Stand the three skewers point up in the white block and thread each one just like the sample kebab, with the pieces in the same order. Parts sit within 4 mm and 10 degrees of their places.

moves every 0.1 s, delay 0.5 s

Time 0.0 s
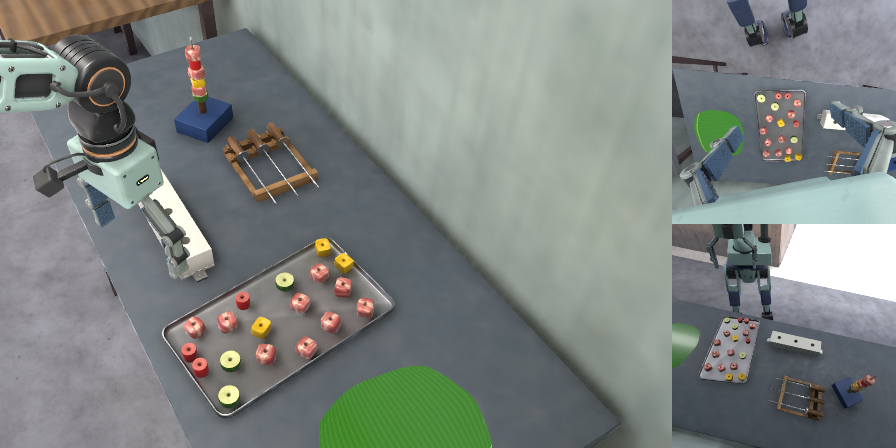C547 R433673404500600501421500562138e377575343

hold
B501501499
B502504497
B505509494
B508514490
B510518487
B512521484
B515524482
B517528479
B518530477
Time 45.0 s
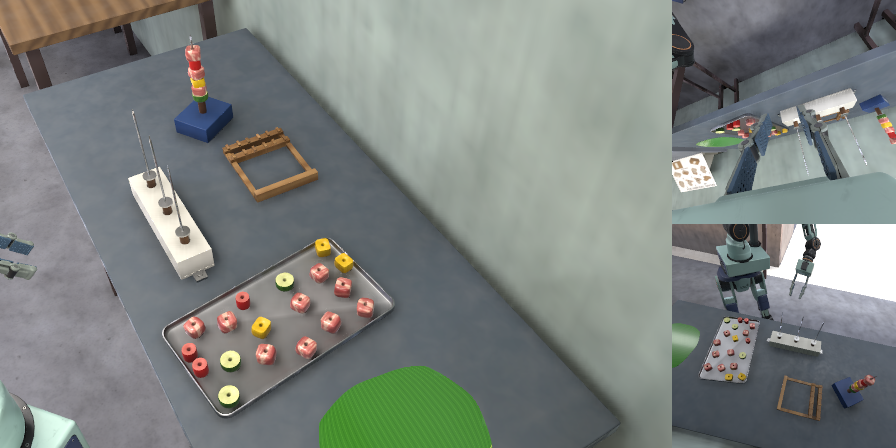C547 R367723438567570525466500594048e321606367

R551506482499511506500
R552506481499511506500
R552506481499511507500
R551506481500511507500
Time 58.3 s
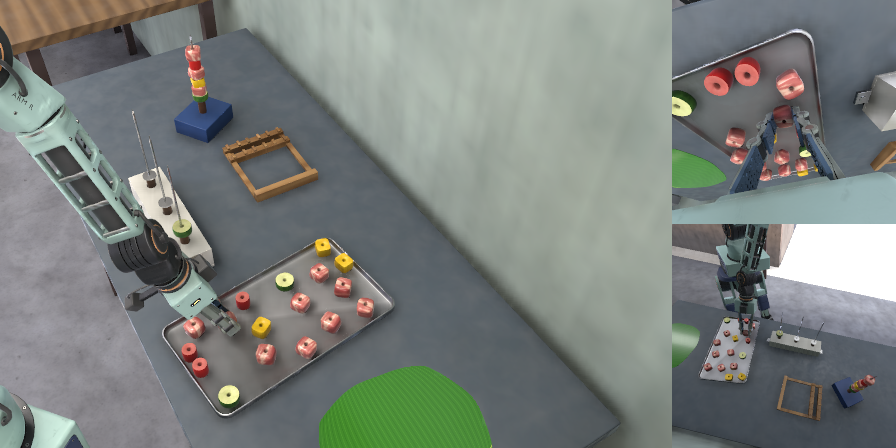C547 R450748427531593521444500583029e396602410

R495457509500501500500
R492453517
R489452523500501500500
R488454525500501500500
R488454526
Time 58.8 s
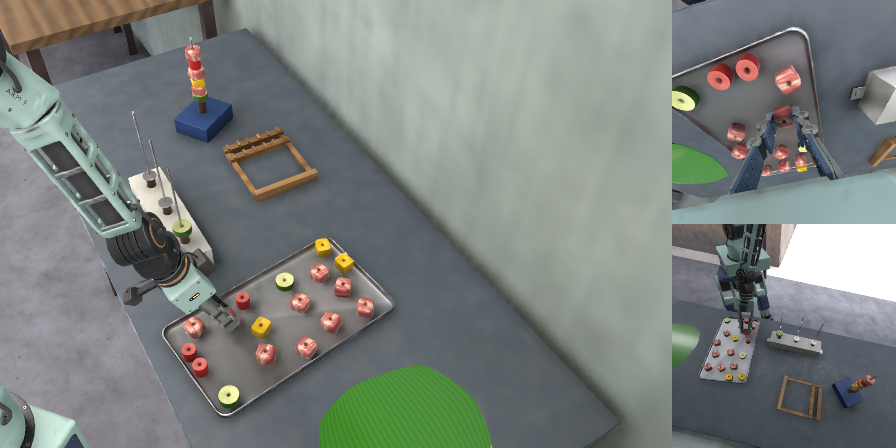C547 R450743427531593521444500583028e396599407

R487453528500501500500
R487454527
R487455527500501501500
R487456528
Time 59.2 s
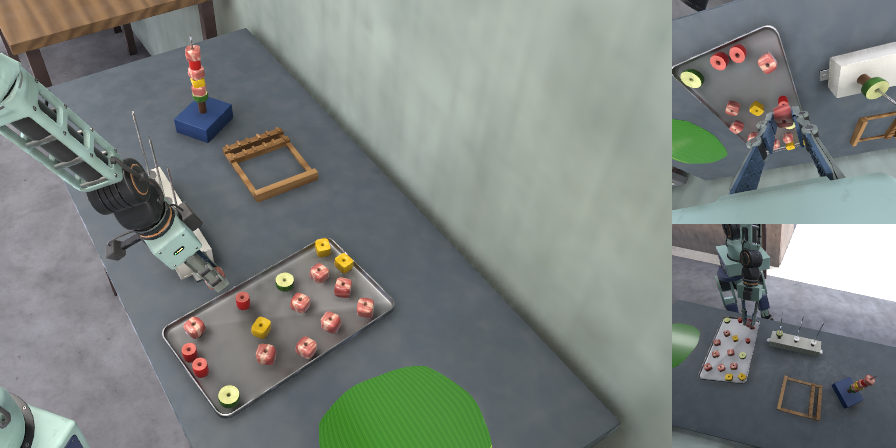C547 R446722435532593521445500584028e395584387

R486458530500501500500
R484467535
R481478540500501500500
R485491534
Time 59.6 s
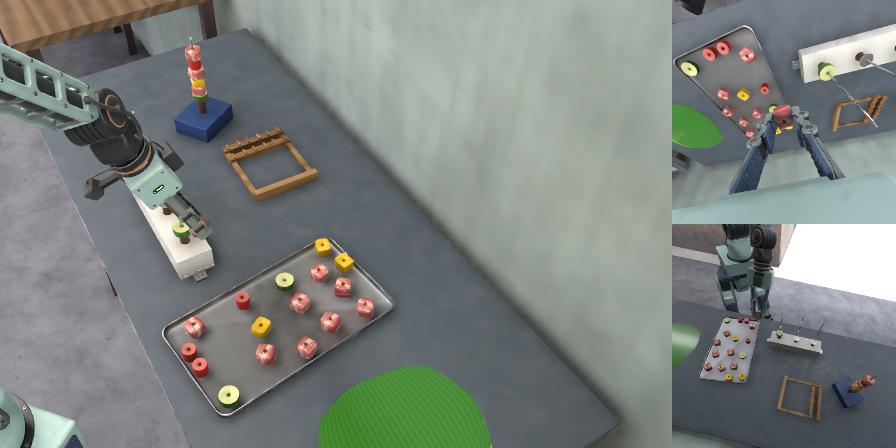C547 R440701446532593520446500584028e394578374

R489499523
R494501512
R497501506
hold
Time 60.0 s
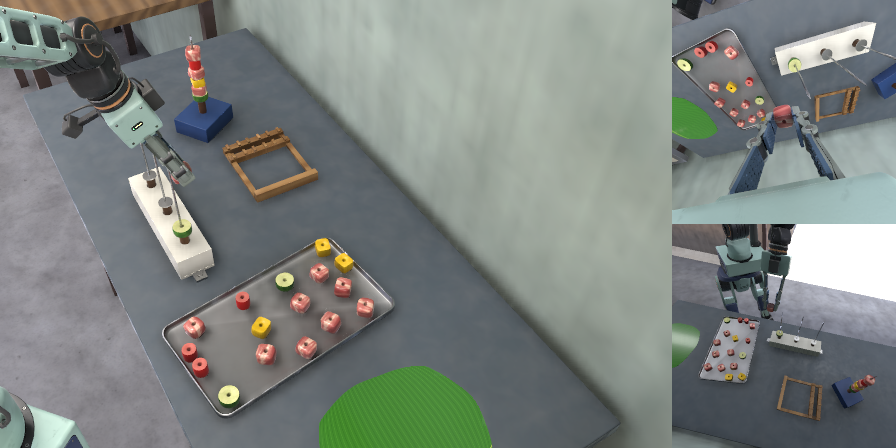C547 R433684460532593520448500585028e392577372

hold
R500500500
hold
hold
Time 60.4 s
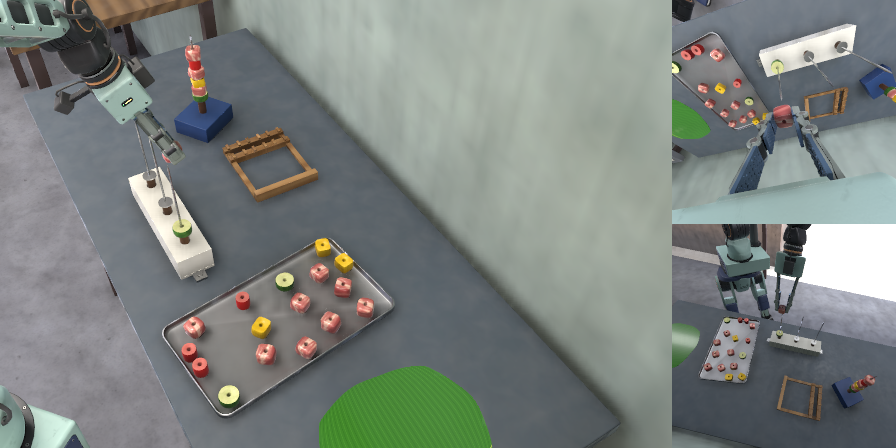C547 R429683469532593519448500585028e391580379

R495503497500501499500
R490506494
R492509495
R498511498
R500515500
R500519500
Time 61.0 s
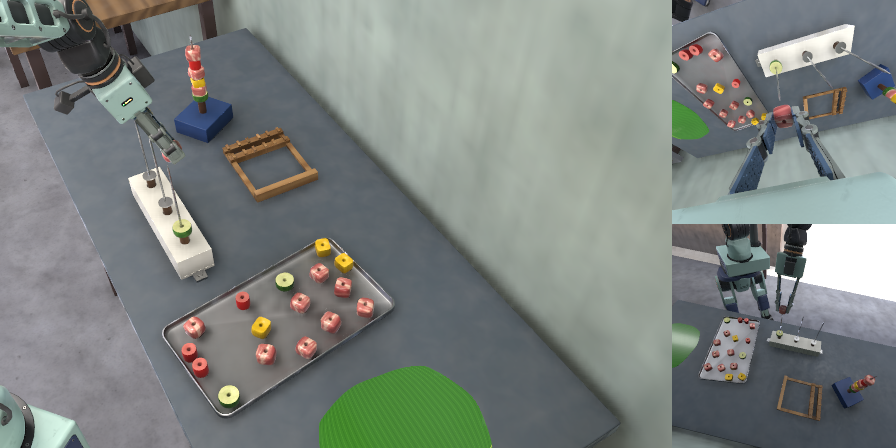C547 R429684469532593520448500585028e391580380

R500531500
R501543500
R501548500
R500548499
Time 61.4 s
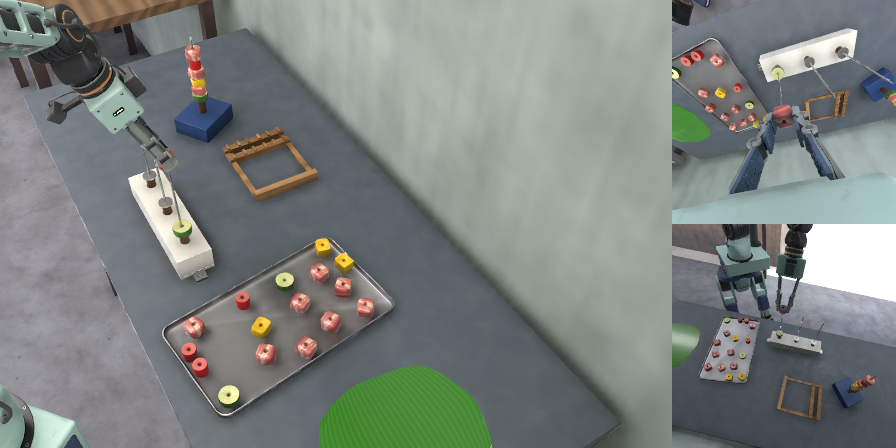C547 R426687467533592519449500586028e389580380

R500545499
R500538499
R500528500
R500515500
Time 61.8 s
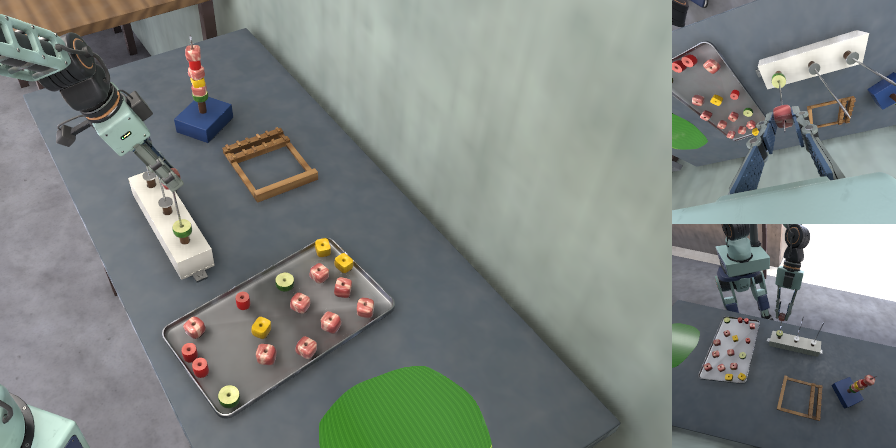C547 R426701468533593519449501586028e389584387

R499507499
hold
hold
hold
